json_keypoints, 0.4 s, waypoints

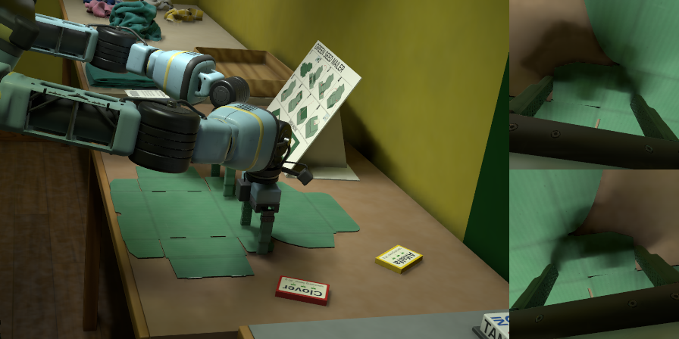R 623 -128 19, 0 3 -100, 1 -100 -3, 109. L 621 137 19, 0 -3 -100, 0 -100 3, 110. Base. Camera 185 -1386 660, 30 89 -36, 95 -27 12
{"right": {"points": [622.9, -132.0, 138.9, 622.4, -63.6, 21.0, 623.2, -192.7, 16.9]}, "left": {"points": [620.1, 141.1, 138.9, 620.8, 72.0, 21.2, 620.4, 201.9, 16.7]}, "base": [0.0, 0.0, 0.000]}

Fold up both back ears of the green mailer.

{"right": {"points": [622.9, -141.5, 176.1, 622.0, -72.1, 65.4, 622.8, -174.0, 49.6]}, "left": {"points": [618.8, 151.2, 176.8, 619.9, 80.5, 66.7, 620.1, 183.3, 50.0]}, "base": [-0.1, 0.1, 0.000]}
